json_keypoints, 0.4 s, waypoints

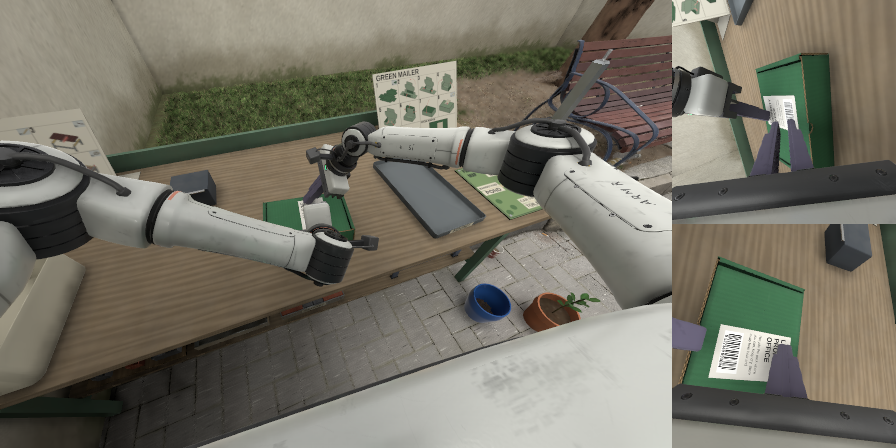R 637 -69 94, 30 45 -84, 95 -5 31, 0. L 516 -65 124, 79 -4 -61, -61 3 -79, 13. Base. Camera 144 -21 562, 62 -17 -77, -26 -96 0
{"right": {"points": [600.9, -123.8, 194.3, 627.6, -68.9, 90.5, 646.5, -69.9, 96.7]}, "left": {"points": [421.1, -60.4, 198.0, 505.5, -64.9, 111.3, 525.9, -66.0, 137.5]}, "base": [0.0, 0.0, 0.000]}

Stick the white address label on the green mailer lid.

{"right": {"points": [577.8, -121.3, 209.3, 603.0, -67.5, 104.6, 622.1, -68.5, 110.5]}, "left": {"points": [417.3, -4.6, 212.0, 499.2, -9.0, 122.2, 524.0, -10.4, 153.9]}, "base": [0.3, -0.1, 0.000]}
